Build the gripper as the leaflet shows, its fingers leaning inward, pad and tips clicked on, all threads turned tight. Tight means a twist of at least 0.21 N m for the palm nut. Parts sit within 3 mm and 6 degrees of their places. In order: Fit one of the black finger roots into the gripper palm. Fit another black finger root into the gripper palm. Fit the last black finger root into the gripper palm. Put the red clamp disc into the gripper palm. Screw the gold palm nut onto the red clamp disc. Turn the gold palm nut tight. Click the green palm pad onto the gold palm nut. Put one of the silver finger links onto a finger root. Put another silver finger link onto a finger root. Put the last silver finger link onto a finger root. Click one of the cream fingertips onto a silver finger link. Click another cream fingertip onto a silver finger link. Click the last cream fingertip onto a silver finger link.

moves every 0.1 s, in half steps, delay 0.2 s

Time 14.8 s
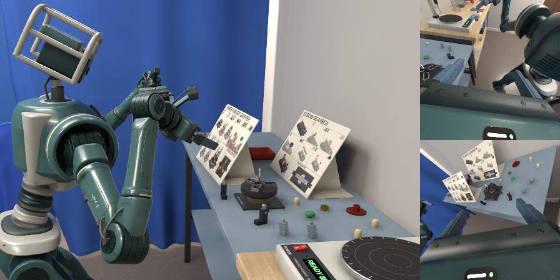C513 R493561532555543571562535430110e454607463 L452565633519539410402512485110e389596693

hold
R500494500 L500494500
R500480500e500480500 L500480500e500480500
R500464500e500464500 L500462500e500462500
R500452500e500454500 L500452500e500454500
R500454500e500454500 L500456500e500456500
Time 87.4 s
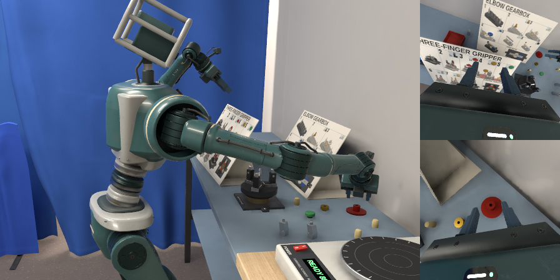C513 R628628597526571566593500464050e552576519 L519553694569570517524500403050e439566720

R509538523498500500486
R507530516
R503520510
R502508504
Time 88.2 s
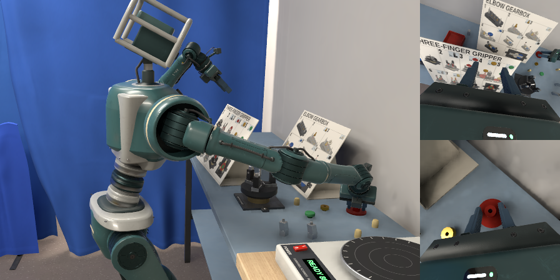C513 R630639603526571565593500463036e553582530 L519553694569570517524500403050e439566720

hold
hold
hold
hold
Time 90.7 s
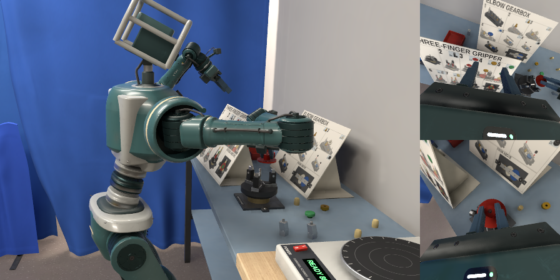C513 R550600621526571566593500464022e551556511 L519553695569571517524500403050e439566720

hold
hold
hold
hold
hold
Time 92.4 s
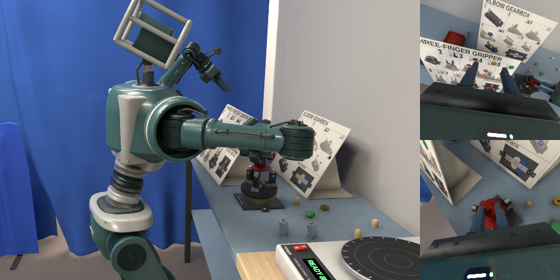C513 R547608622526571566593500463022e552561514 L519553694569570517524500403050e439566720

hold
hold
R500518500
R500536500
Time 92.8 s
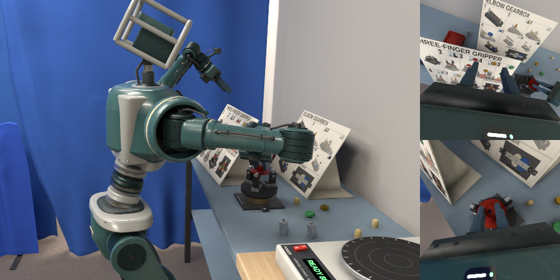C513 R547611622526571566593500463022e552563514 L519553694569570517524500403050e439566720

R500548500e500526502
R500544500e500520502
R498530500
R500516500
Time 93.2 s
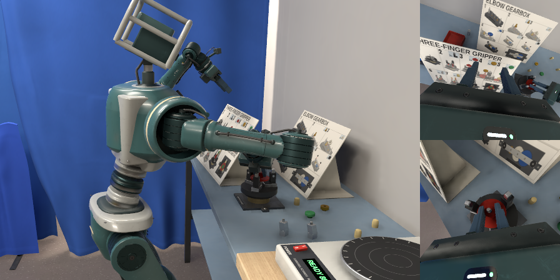C513 R547618622526571566593500463022e552567514 L519553694569571517524500403050e439566720

R500506500
hold
hold
R500506500500500502511 L500490500
R500500498 L500482500e506486500
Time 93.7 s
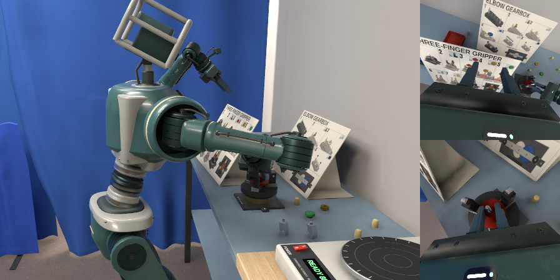C513 R547620622526571566593500463022e552569515 L519553694569570517524500403050e439566720

R497474488 L500498500e484486503
R492446473 L500518502e474496502
R487434447496500500500 L498518500
R486436423490500503523
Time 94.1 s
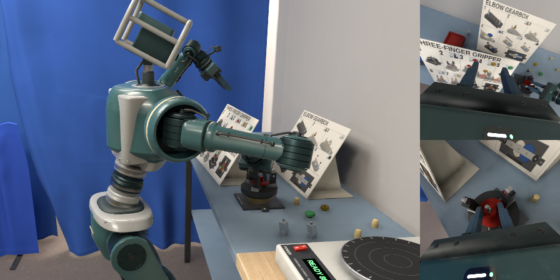C513 R547619621525571566593501463033e552568514 L519551694569571517524500403050e439564720

R497440408482500507500
R512444403475500509500
R533452408473500510500
R555460417473500510500
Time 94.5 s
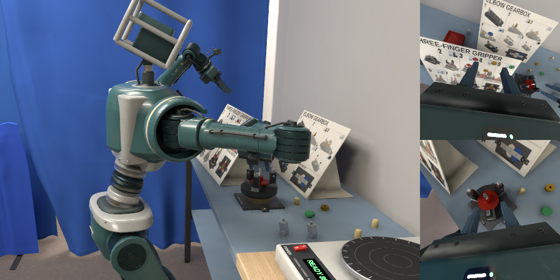C513 R545606607524575561593500463051e546558500 L519554694569570517524500403050e437565720

R578474430473500510500e479480477 L502502500
R595486443473500510500
R604500460473500510500
R606510474473500510500
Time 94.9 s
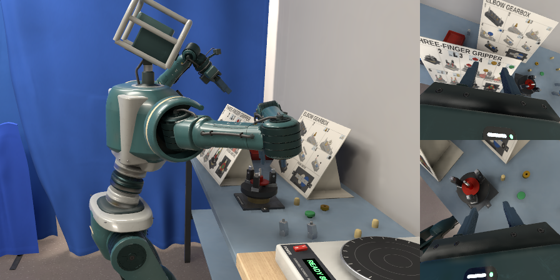C513 R555598589518587546593500463056e538553489 L519554694569570517524500403050e437565720

R605526490473500510500
R600540504471500510500
R591556521471500508500e548494597
R580564535473500508500
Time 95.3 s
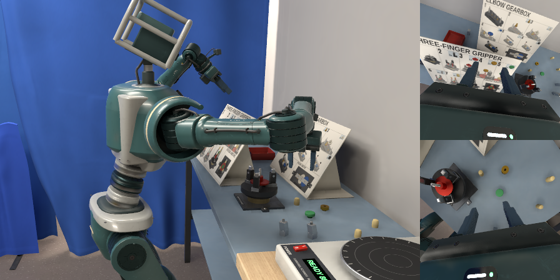C513 R576599583511595530593501463056e544551497 L519554694569570517524500403050e437565720

R568572544473500508500
R557578553476500507500
R547580559480500505500
R537574560486500503500
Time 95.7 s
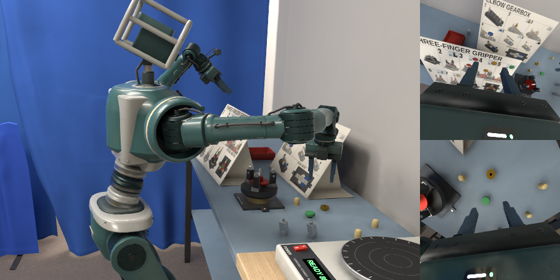C513 R593612590503599511593501464056e553552520 L519554694569570517524500403050e437565720

R525562550
R514548533
R507528516
hold
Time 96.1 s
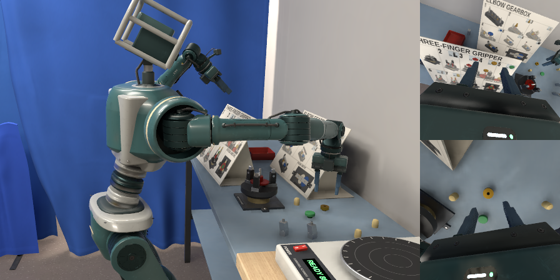C513 R601626601499600500593501464056e556560543 L519554695569571517524500403050e437565720

R502502502500500498500
hold
hold
hold
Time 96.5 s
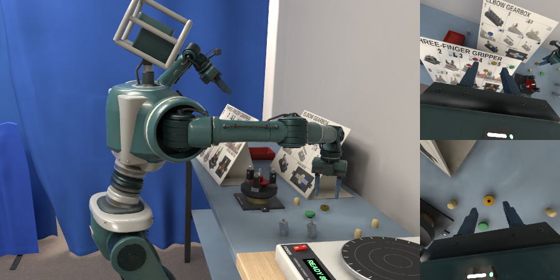C513 R602630603500600500593500464056e556562546 L519554694569570517524500403050e437565720

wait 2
R498518502
R496538504
R496552504
R498548502500500500486
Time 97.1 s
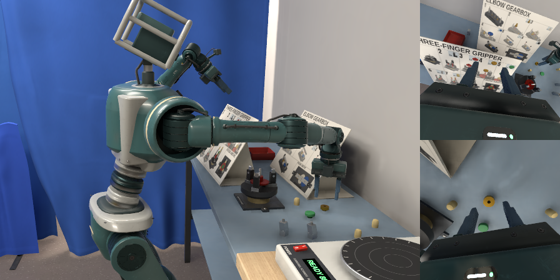C513 R602632603500600500593500464056e556562546 L519554694569570517524500403050e437565720

R498538500
R500522500
R500510500
hold
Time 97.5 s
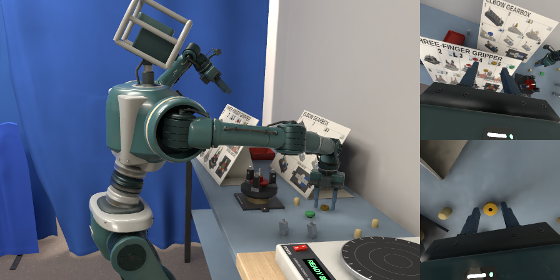C513 R602641604500600500593500464042e556567548 L519554694569571517524500403050e437565720

hold
R500500500500500500460
R500500500500500500460
R500500500500500500461
hold
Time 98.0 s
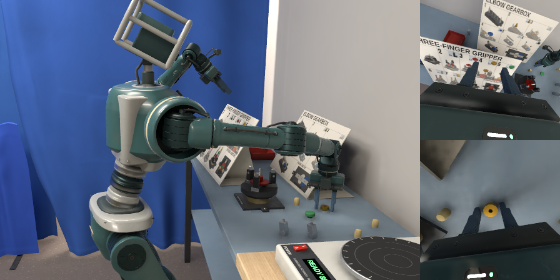C513 R602642604500600500593500464039e556568548 L519554694569570517524500403050e437565720

hold
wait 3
R500468500
R502432498
R502402496
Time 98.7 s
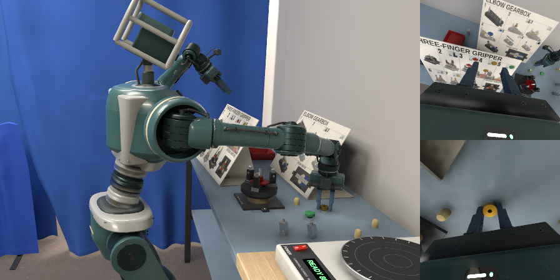C513 R602642604500600500593500464029e556568548 L519554694569570517524500403050e437565720

R500394494
R503390490
R505392486
R505396478
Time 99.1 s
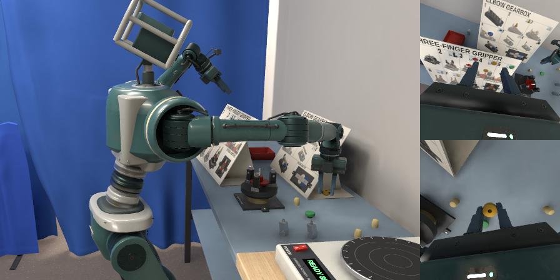C513 R602625603500600500593500464029e556559544 L519554694569570517524500403050e437565720

R508402472
R505422474
R505446482
R503472490
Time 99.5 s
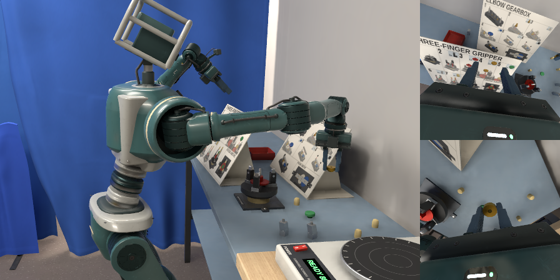C513 R603603599500600500593500464029e555549541 L519554694569570517524500403050e437565720

hold
R500500500
hold
hold
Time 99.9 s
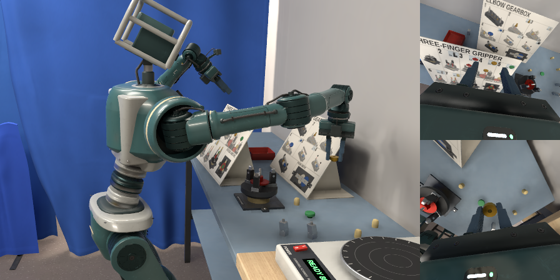C513 R603595596500600500593500464029e555546539 L519554694569571517524500403050e437565720

B500502498
B499504496
B499507493
B499510490
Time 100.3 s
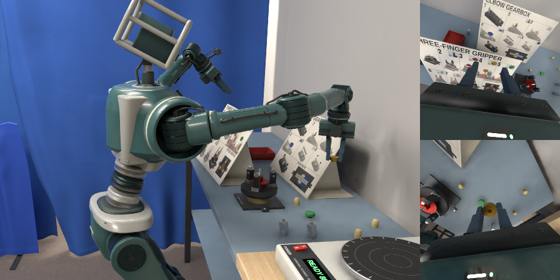C513 R603595596500600500593500464029e555546540 L519554694569571517524500403050e437565721

B499514487
B498517484
B498519481
B497522478
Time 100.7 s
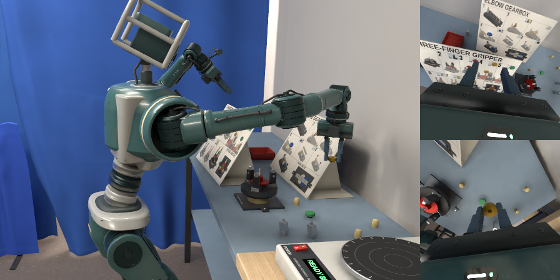C513 R601595595500600500592500461029e551546540 L520554696569571515521500402050e439565724

B497524475
B497527473
B497529471
B497532469
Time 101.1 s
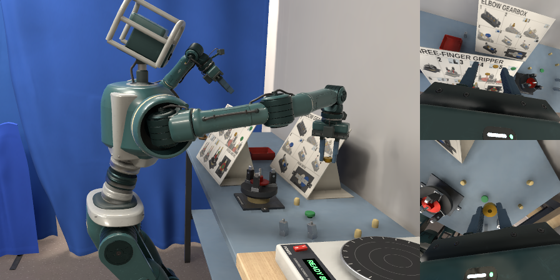C513 R597595593500600500589500455029e544546541 L522554699570571510514500401050e443565732

B497534467
B497535466
B497536464
B496538462
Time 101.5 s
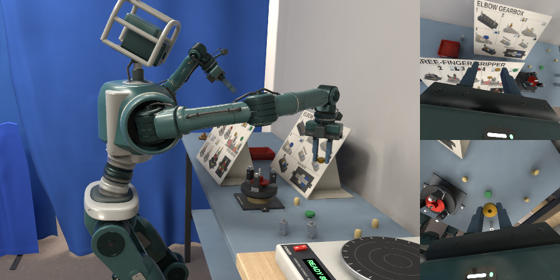C513 R590595591500600500585500447029e533546544 L526554703571571504505500400050e449565743

B496540461
B496540460
B497541460
B497541459
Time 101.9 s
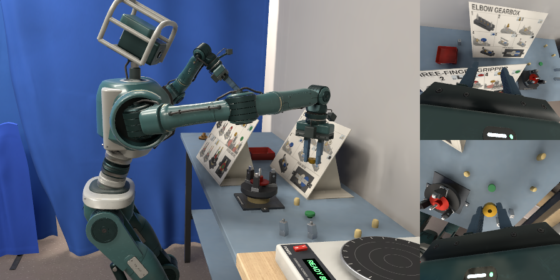C513 R582595589500600500578500438029e521546549 L531554708571571496494500400050e459565755

B496541459
B496541459
B496542459
B496541460
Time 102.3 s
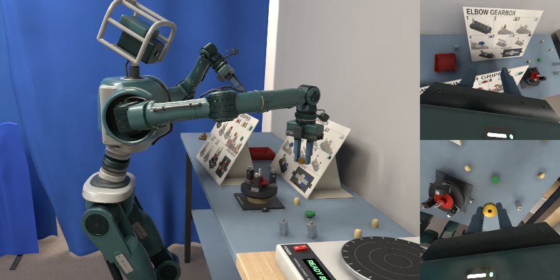C513 R574595588500600500570500429029e508546555 L537554712570571488482500402050e471565768

B496540460
B497539461
B497538462
B497537464
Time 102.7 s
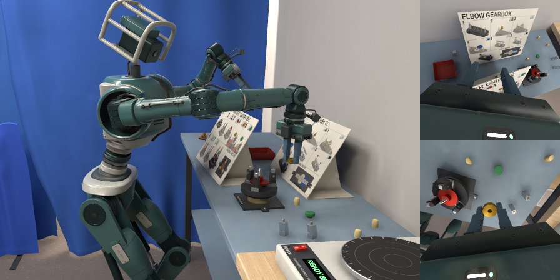C513 R565595588500600500561500421029e496546563 L543554715568571479471500404050e484565778

B496535466
B496533467
B497531469
B497529471
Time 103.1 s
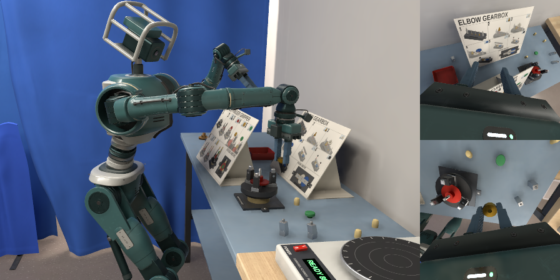C513 R557595588500600500553500415029e486546571 L549554718565571472461500408050e497565787

B497527474
B497524476
B498522479
B498519481
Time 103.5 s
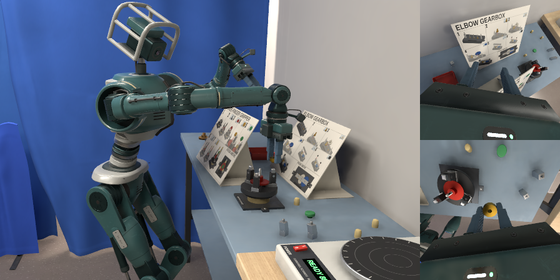C513 R551595590500600500546500411029e478546578 L553554719563571467454500411050e508565792

B498516484
B499513487
B499510490
B499507493
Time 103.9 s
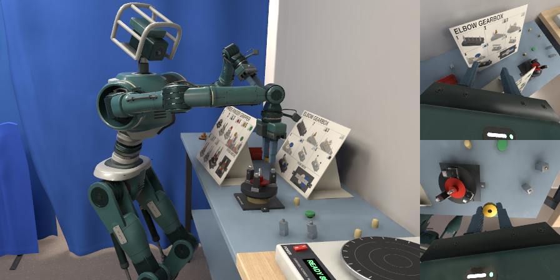C513 R548595591500600500541500409029e474546584 L556554720561571464449500414050e515565795

B499504496
hold
hold
hold
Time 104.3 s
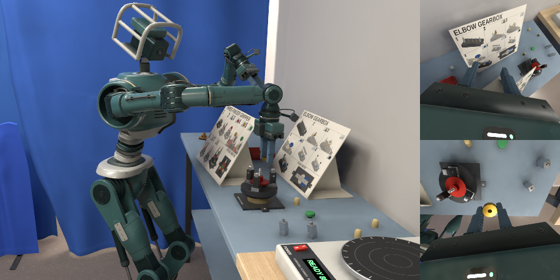C513 R546595591500600500539500408029e472546586 L557554720560570463448500415050e518565797

R500502533
R500506565
R500508592
R500510600
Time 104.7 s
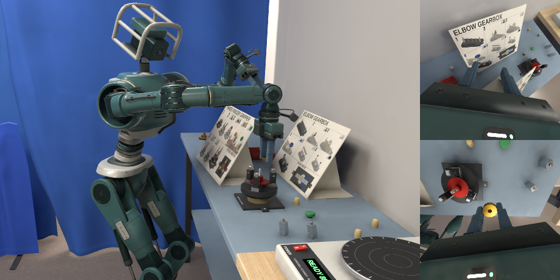C513 R546596595500600500540500408029e472546586 L557554720560571463448500415050e518565797

R498522599
R499536585
R499544555
R500542524
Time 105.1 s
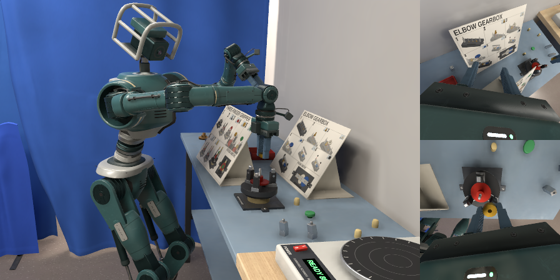C513 R546599615500600500540500408029e475546589 L557554720560571463448500415050e518565797

R498526504
R499510501
R500500500500498500500
hold
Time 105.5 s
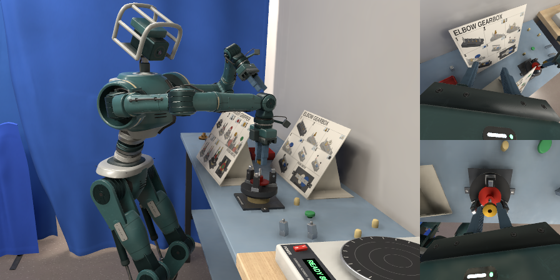C513 R546606620500600500539500408029e477550591 L557554720560571463448500415050e518565797

R500500500500500500500
hold
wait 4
R499506499
R499514499
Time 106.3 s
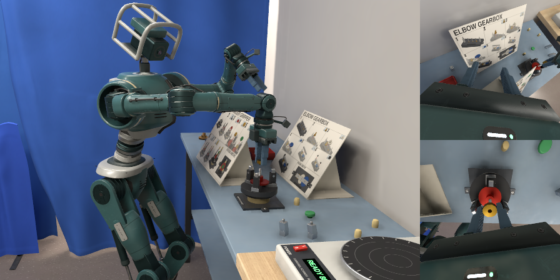C513 R546606620500600500540500408029e477550591 L557554720560571463448500415050e518565797

R499516499
R500512500
R500510500
R500512500
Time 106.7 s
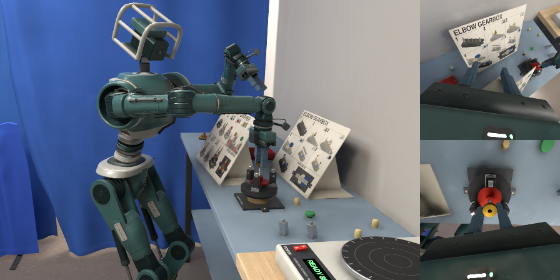C513 R546609620500600500540500408029e477551591 L557554720560571463448500415050e518565797

R500518500
R500522500
R500516500
hold
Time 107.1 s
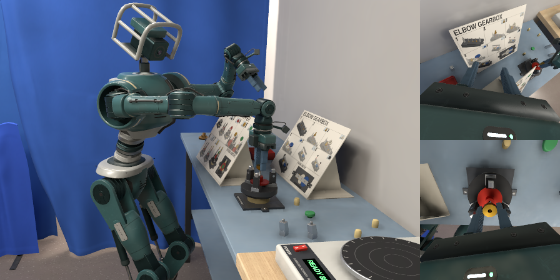C513 R546612620500600500540500408029e477552590 L557554720560570463448500415050e518565797

hold
R500508500
R500516500
R500518500
R500512500
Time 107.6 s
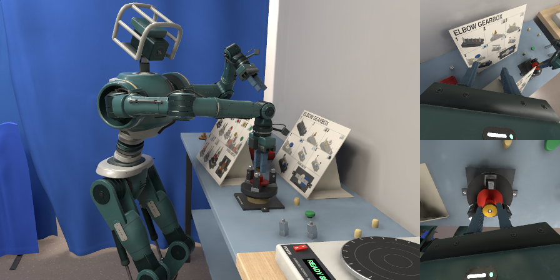C513 R546614620500600500540500408029e477553590 L557554720560570463448500415050e518565797

hold
hold
hold
hold
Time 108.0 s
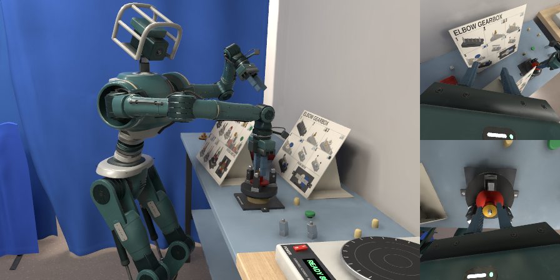C513 R546616620500600500540500408029e478554590 L557554720560570463448500415050e518565797

R500500500501506499500
R500500500500544500500
R500500500500586500500
R500500500500608500500e499486501
R500500500500610500500
R500500500500610500500
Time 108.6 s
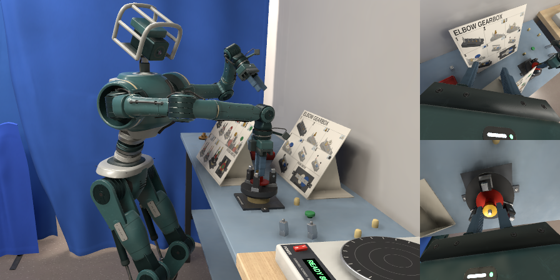C513 R546616620500600501510501401029e477554590 L557554720560571463448500415050e518565797

R499500499499612501500
R500500497499612501500
R500500497499612501500
R500500497497612500500
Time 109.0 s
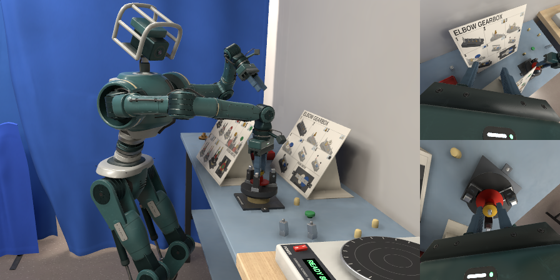C513 R546616620500600501436501423029e477552590 L557554720560570463448500415050e518565797

R500500497497612500500
R497500497499612501500
R497500497499612501500
R497500497499612501500e503484506
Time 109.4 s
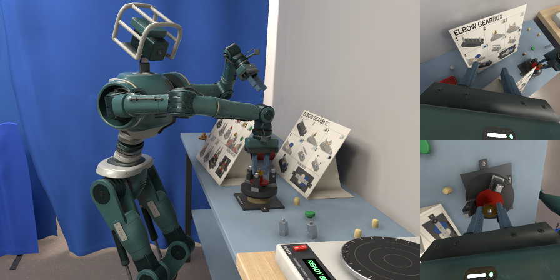C513 R546616620500600501400500492029e477551591 L557554720560570463448500415050e518565797

R497500497499604501500
R497500497499568501500
hold
hold
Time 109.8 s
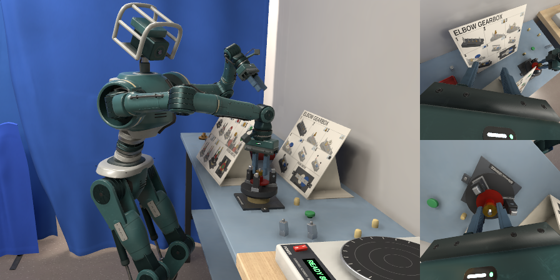C513 R546616620501600501424500565029e478548591 L557554720560571463448500415050e518565797

hold
R497500497500500503510
R497500497500500503507
hold
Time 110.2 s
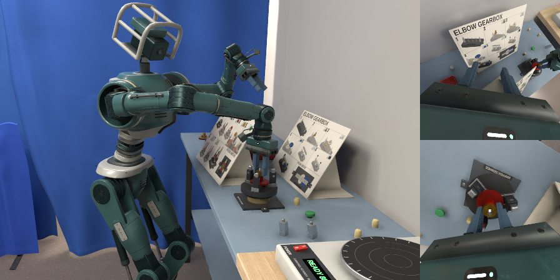C513 R546616620501600501432500573029e478548592 L557554720560571463448500415050e518565797

hold
R499500501500474500500
R499500501500432500500
R500500500500398500500
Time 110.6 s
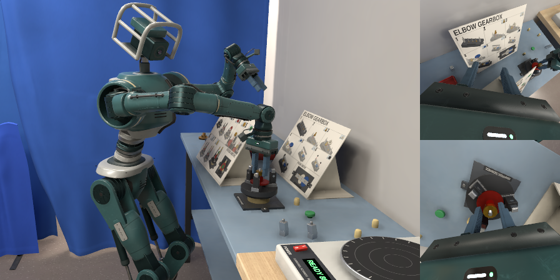C513 R546616620499600501431499573036e478548592 L557554720560571463448500415050e518565797

R501500499501386499500
R500500500501386499500
R500500500500386500500
R500500500500386500500
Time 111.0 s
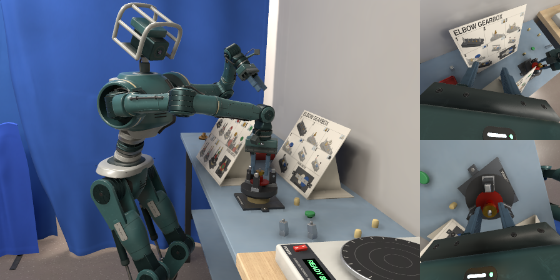C513 R546616620500600501400500510036e478550591 L557554720560571463448500415050e518565797

R500500500501386501500
R500500500500386500500
R500500500501386499500
R500500500503386500500
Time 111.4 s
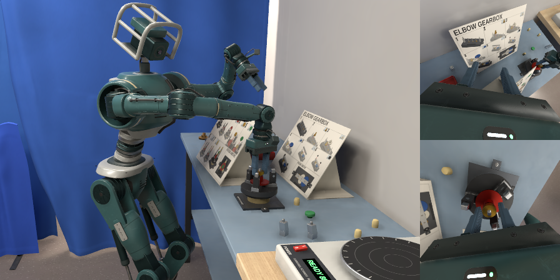C513 R546616620499600501425500434036e477552590 L557554720560571463448500415050e518565797

R500500500500386500500
R501500501500384500500
R501500501500384500500e501502501
R500500500500386500500
